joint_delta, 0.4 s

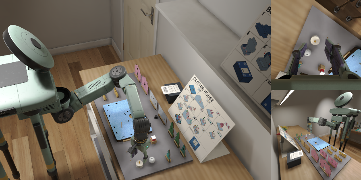R joints -10 108 87 109 72 87 52, 549 -332 95, 0 1 -100, -49 87 1, 58. Torso joints 618. Base. Camera 173 -1180 1405, 28 69 -67, 93 -36 2

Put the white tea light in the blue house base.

R500497504502507494498500
